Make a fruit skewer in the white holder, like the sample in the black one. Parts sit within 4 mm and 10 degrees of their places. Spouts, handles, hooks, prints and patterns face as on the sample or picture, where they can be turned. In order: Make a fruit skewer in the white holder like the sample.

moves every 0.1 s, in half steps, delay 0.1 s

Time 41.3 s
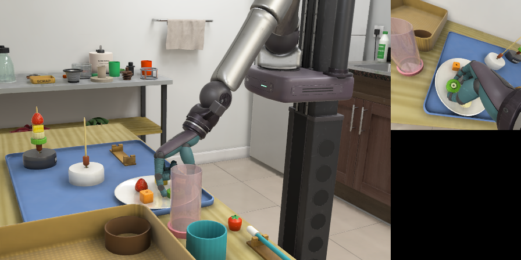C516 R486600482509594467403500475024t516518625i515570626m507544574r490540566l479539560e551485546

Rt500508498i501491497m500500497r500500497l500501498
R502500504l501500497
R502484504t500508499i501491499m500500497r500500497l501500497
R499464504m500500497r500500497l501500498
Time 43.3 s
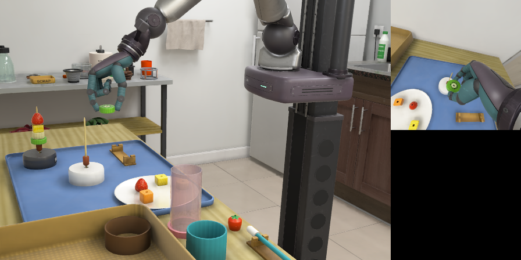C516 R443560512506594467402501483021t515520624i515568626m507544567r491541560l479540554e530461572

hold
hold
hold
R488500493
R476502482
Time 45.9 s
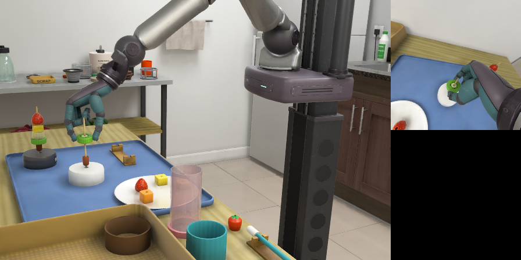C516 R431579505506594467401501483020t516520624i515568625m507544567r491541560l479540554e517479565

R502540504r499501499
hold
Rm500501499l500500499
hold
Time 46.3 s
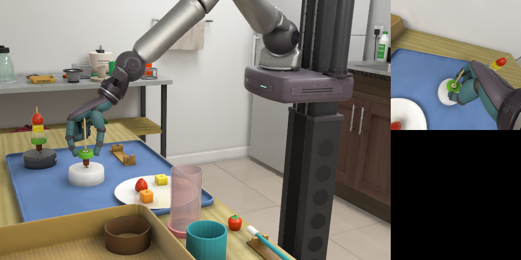C516 R431587505506594467401501483020t515520624i515567625m506544567r490542560l479540554e514483564

hold
R502500501t500503500i500497500
R502498501t500499500i500499500m500499501
Rt500498500i500502500
Rt500496500i500504500
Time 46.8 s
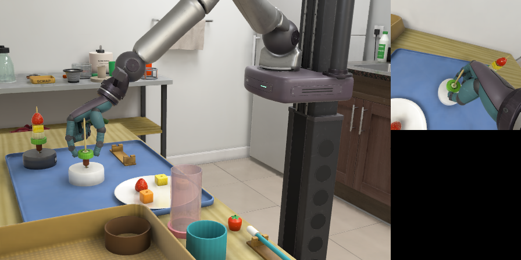C516 R431587505506594467401501483022t515519624i515568626m506544567r490542559l478540554e514483564

Rt500490500i500514500m500500502r500500502l500500502
Ri500514500m500499503
Rt500496500i500509499m500500505
Rm500500504r500500502l500500502
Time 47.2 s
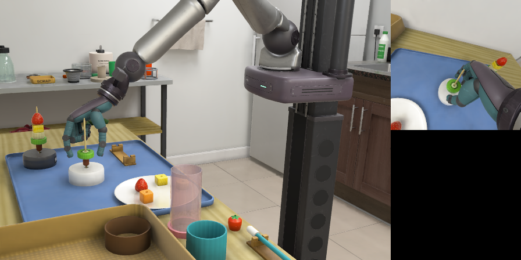C516 R431587505506594467401501483037t515510624i515582626m506543570r490542561l478540555e514483564

R502494504t500504500i500499500m500501504r500499505l501499504
R501478508t500508500i500495500m500500501r500499504l501499503
R500456513t500501500i500499500m500500501r500499503l501499502
R497424520t500499500i500499500
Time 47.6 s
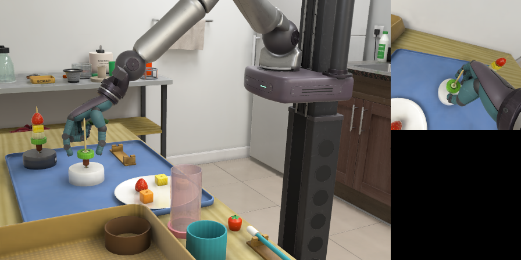C516 R431585505506594467401501483031t515515624i515580625m506543574r490541565l479539559e514482564

R497394528i500501500
R500372533
R510368533
R548404516
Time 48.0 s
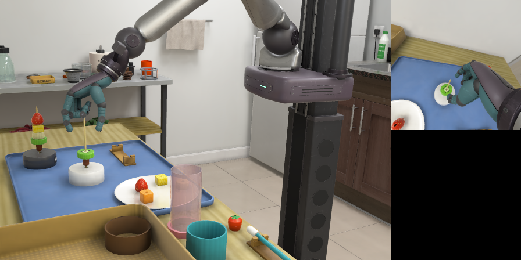C516 R431570509506594466401500483034t515513624i515580625m506543574r490540566l479539559e518474568

R588452496
R621498479
R634524468
R638538466
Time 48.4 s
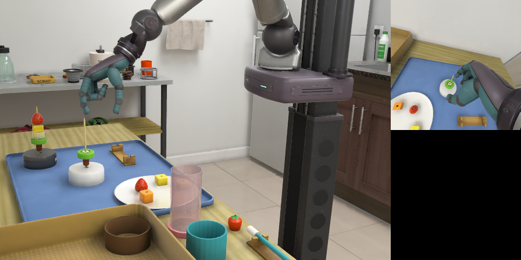C516 R444562508506594466401500483034t515513624i515580625m506543574r490540566l479539559e529464570

R639542465
R639546465
R638550463
R631562466
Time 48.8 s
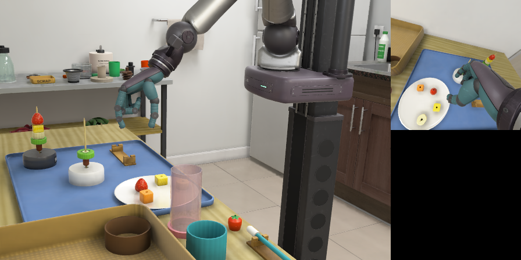C516 R466569502506594466401500483034t515513624i515580625m506543574r490540566l479539559e543462564

R621576469499500502500
R605588474
R586596479
R562586487
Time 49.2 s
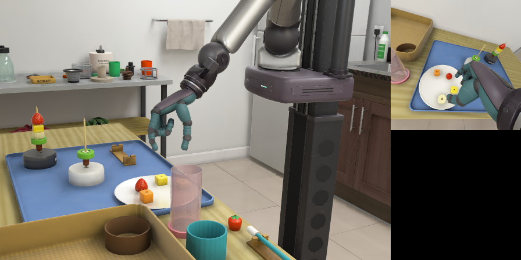C516 R484581496506594466401500483034t515513624i515580625m506543574r490540566l479539559e556467557

R542568491
R522542497
hold
hold
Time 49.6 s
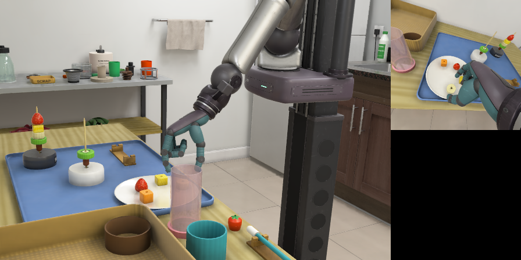C516 R491591495505594466401500483034t515513624i515580625m506543574r490540566l479539559e559474551

R503500502
hold
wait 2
R498510503t500505500i500495500
R496522502
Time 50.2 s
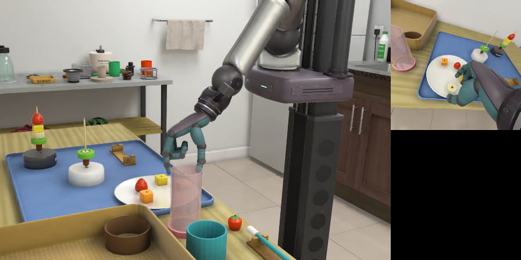C516 R491592495506594466401500483034t515513624i515580625m506543574r490540566l479539559e559475551

R496532502t500505500
R498534503t500507499i500494499r500500499
R498530503t500501500i500499500r501500500
R500526503t500506499i500493499m500500499r500500499l500500499
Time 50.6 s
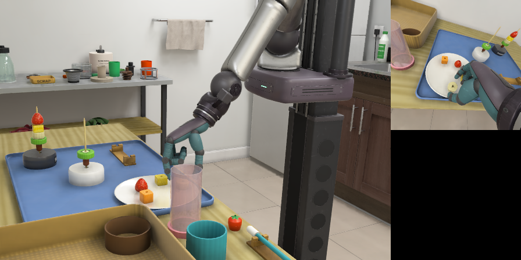C516 R490596495506594466401500483025t515519624i515574625m506543574r490540566l479539559e557477549

Rt500498501i500502501m500500501r500500501l500500501
R500508503m500500501l500500501
hold
hold
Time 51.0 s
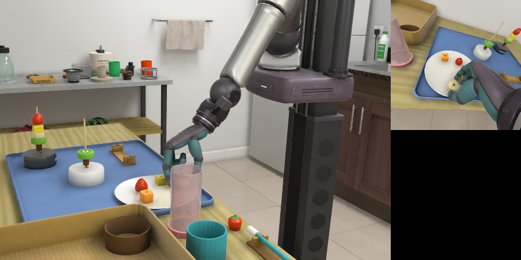C516 R490600495505594466401500483022t515521624i515574626m506543574r490540566l479539560e555479548

Rt500497500
Rt499496500
Rt499504500i500494500
Rt499504500
Rt499504500i499494500
Rt500504500i500494500
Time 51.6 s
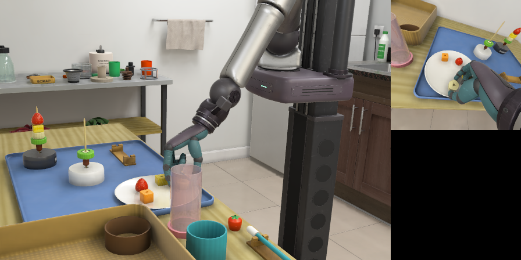C516 R490600495506594466401500483019t515523624i515571626m506543575r490540567l479539560e555480548

Rt500504500i500493500
Rt500501500i500495499
Rt500504499i500494498m500500499r500500499l500500499
Rt501505498m500500497r500500497l501500497
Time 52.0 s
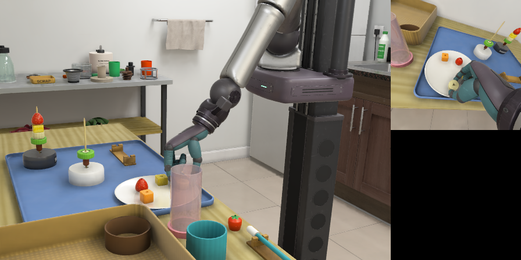C516 R490600495506594466401500483015t515525625i515566626m506543575r490540567l479539560e555480548

R502496501t501507499i501495499
R502482501m500500497r500500497l501500497
R500462503t500506499i501495499m500500497r500500497
R487434508
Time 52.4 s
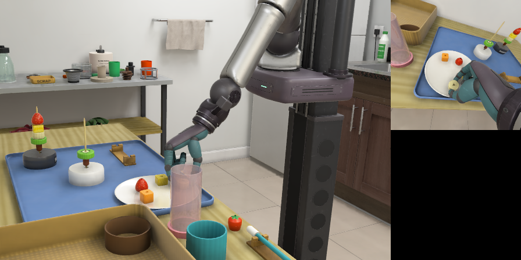C516 R490599494506594466401500483013t515526624i515565626m506543572r490540563l479539557e555479548

R469412514m500500497r500501498l500501499
R442408524
R416412535
R397420540i500494499r500501499l500501499
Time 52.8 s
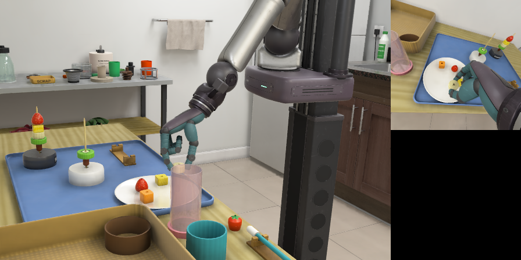C516 R486588496505594466401500483013t515527624i515565625m506544568r490541561l479540555e556472553

R389424541
R386426542
R386426545
R386426545
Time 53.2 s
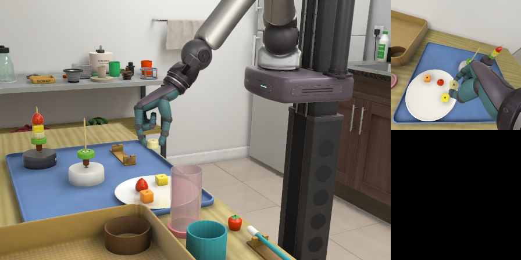C516 R470576502506594466401500483012t515527624i515565626m506543567r490542560l479541554e544465561

R386428545
R392430541e448492539
R400436540e454496531
R422448531e466500522
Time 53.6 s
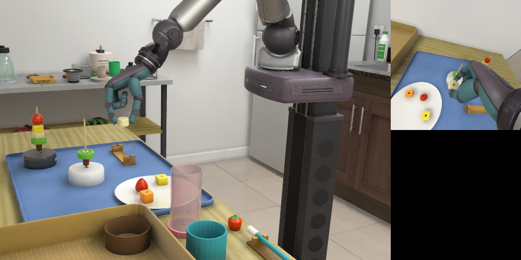C516 R452565508506594466401500483012t515527624i515565626m506543567r490542560l479541554e533462570

R442460524e472500517
R466476515e483502510
Re492502504
R495494506500502500500
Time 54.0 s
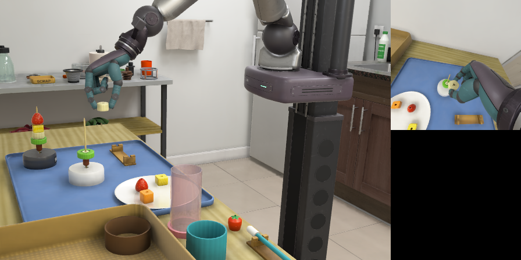C516 R441558512506594466401500483012t515527624i515565626m506543567r490542560l479541554e529461573

hold
hold
R500498503500500500500
R500500500
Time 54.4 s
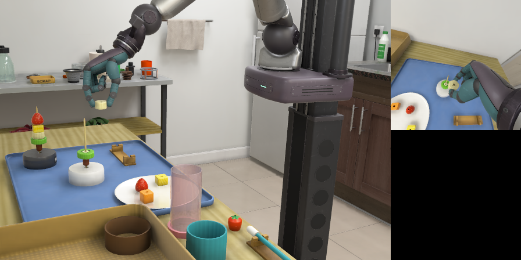C516 R440558512506594466401500484012t515527624i515565626m506543567r490542560l479541554e529461573

R490500490
R478502479
R467504468
R460508463
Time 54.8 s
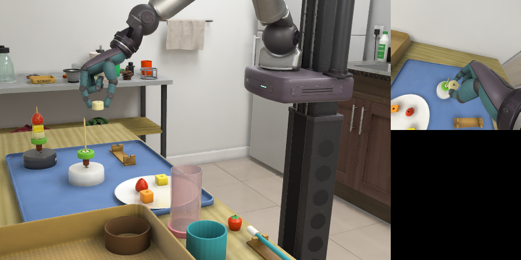C516 R438558510506594466401500484012t515527624i515565626m506543567r490542560l479541554e528463572

R465512466
R474516478
R486520489
R492520497
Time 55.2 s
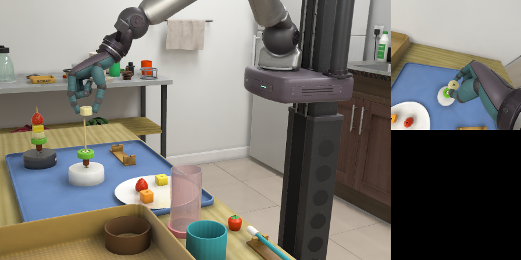C516 R433560505506594466401500483012t515527624i515565626m506543567r490542560l479541554e525469567

R497520500
R500518503
R503514502
hold
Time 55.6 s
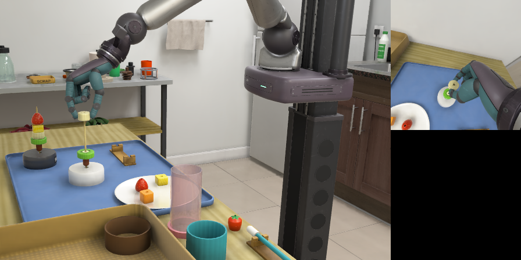C516 R432564505506594466401500484012t515527624i515565626m506543567r490542560l479541554e523471567

hold
hold
hold
hold
R502514504
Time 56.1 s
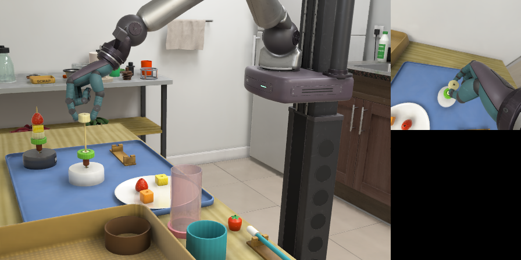C516 R432564505506594466401500484012t515527624i515565626m506543567r490542560l479541554e523472567

R502530504
R502552504
R502568504
R502578504t499504499
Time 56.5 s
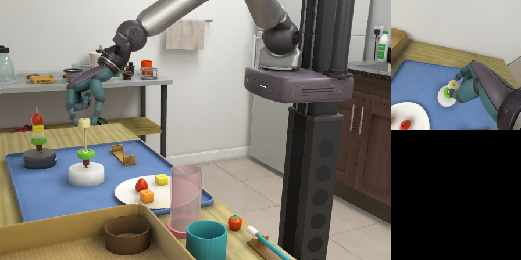C516 R432569505505594466401500484012t515527624i515565626m506543567r490542560l479541554e521473566

R502580507
R504568505
R502554504
R502534504
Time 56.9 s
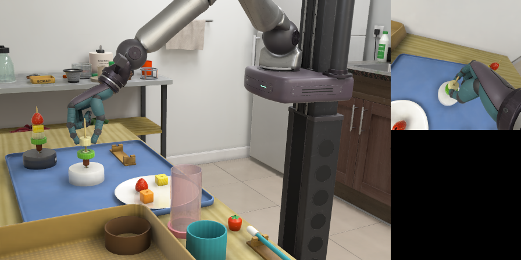C516 R432580505506594466401500484012t515527624i515565626m506543567r490542560l479541554e517478565

hold
hold
hold
hold
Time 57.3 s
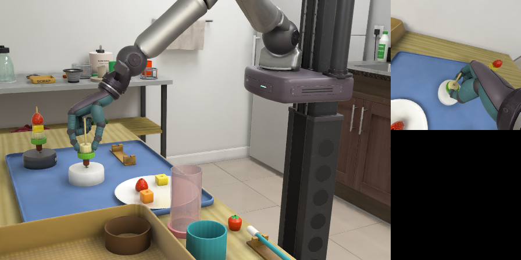C516 R432583505506594466401500484012t515527624i515565626m506543567r490542560l479541554e515480565

Rt499503499i501496499
R503498502t500501500i500499500
Rt500499500i500501500
Rt500497500i499503500
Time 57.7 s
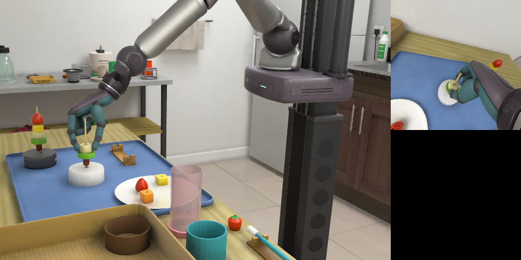C516 R432583505506594466401500484013t515526624i515565626m506543567r490542560l479541554e515480565

Rt500495500i500505500
R500498503t500490500i500513499m500500502r500500502l500500502
Rt500494500i500510499m500499503r500498503l500499504
Ri500506500m500500505r500499504
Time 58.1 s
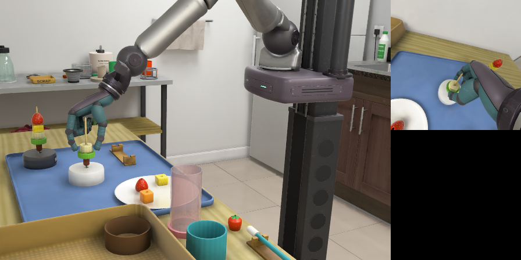C516 R432583505506594466401500484025t515519624i515574625m506543569r491542561l479540555e516480565

Rt500499500m500500504r500499503l500499503
R500494503t500502500m500501504r500500503
R501478508t501507500i501495500m500501501r500500501
R499458514t500501500i500498500m500500501r499500501
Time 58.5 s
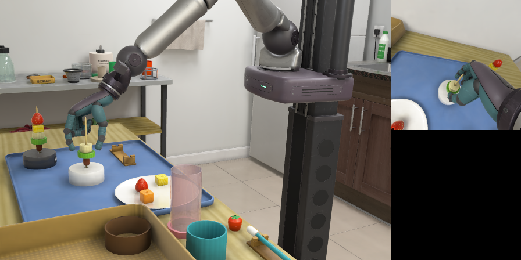C516 R432583505506594466401500484027t515518624i515577626m506543574r491540565l478539559e516480565

R498426523500498500500t501507499i501491499m500500499r499500499l501500499
R499400532500496500500t500498500i499500500m500500501r500500501l501500500
R509384534500494500500
R527388530500492500500m500500501r500500501l500500501
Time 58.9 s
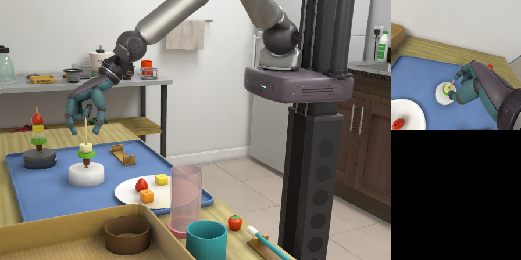C516 R432572508506594466402500482021t515522624i515572625m506544574r490540566l479539559e518474568

R562432514500488500500i500501500
R595484494500486500500
R618526479500484500500
R627544471500482500500
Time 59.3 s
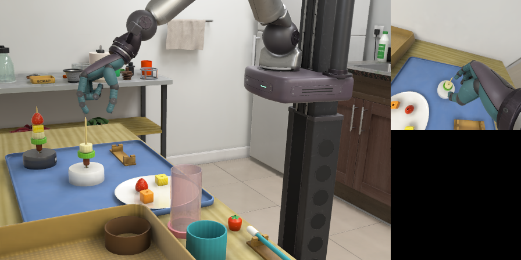C516 R439561510507594467403500478025t515519624i515574625m506544575r490540566l479539560e523463575

R630552470500482500500
R627558471500482500500
R620572473500482500500
R609586475501484498500
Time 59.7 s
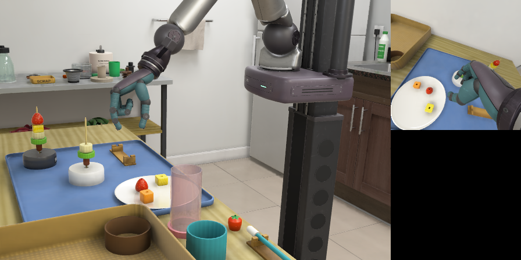C516 R461571505511594468405499467025t515519624i515574625m506544575r490540566l479539560e527461575

R589596482500488497500
R571598486498490499500
R549584492
R532562494500496500500
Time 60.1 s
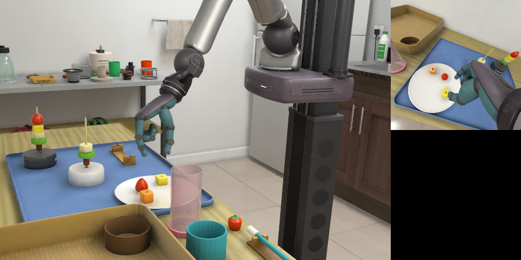C516 R475586501513594469408500461025t515519624i515574625m506544575r490540566l479539560e524465573

R517536498500498500500
R510516500500498500500
hold
hold
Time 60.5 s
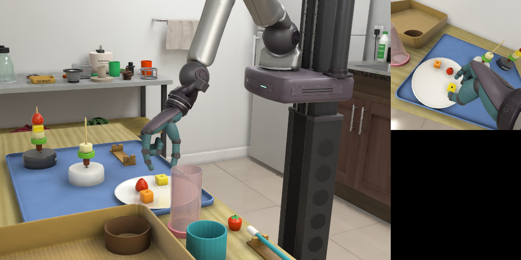C516 R478592500514594469409500460025t515519624i515574625m506544575r490540566l479539560e520470570

hold
R499512502t500501500i500498500
R496524499t500506499i500494499m500500499r500500499l500500499
R496532499t500500501i500499500r500500499l501500500
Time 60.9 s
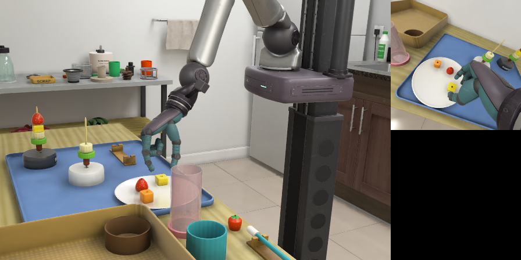C516 R478592500514594469409500459024t515520624i515574625m506544575r490540566l479539560e520470570

R497532500t500500501r500501500
R500530503m500500501r500500501
R500526503
R500518503
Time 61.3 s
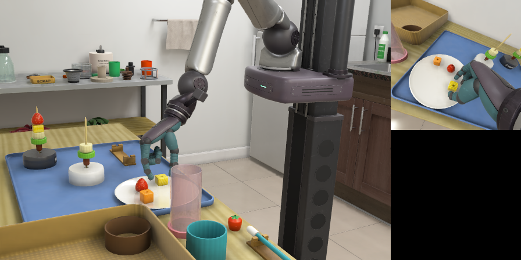C516 R477598500514594469409500459022t515521625i515573625m506543574r490540566l479539560e517474569

hold
hold
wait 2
Rt500507500i500495500
hold
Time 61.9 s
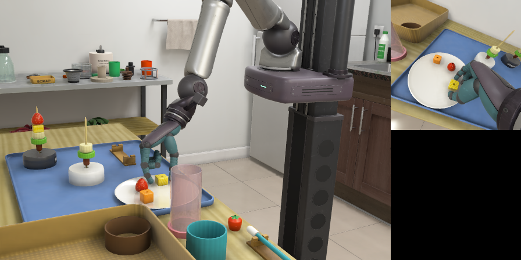C516 R477600500514594469409500459022t515521625i515573625m506543575r490540566l479539560e515476569

Rt500507500i500495500
Rt500506500i500495500
Rt500505500i500495500
Rt500502499i500498499
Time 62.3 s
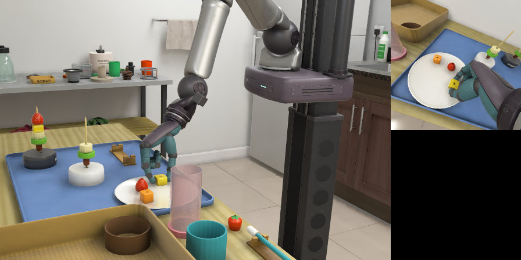C516 R477600500514594469409500459012t515529625i515568626m507543575r490540566l479539560e515476569

Rt500505498i500494498m500500498r500500498l500500499
Ri501495498m500500497r500500497l500500497
R500490503t500506498i501495499m500500497r500500497
R500472503m500500497r500500497l500500497
R494446505m500500497r500500497
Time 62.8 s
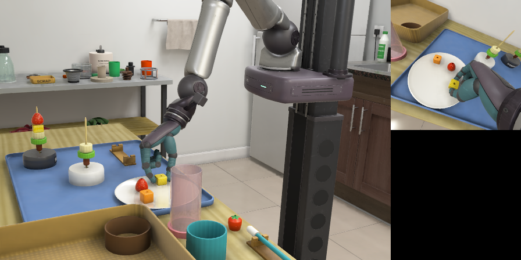C516 R477600500514594469409500459010t515530624i515566625m507544572r490540564l479539557e516476569

R483418510m500500497l500501498
R458402519500498500500
R431400528500496500500i500494499m500500498r500501499
R408404536
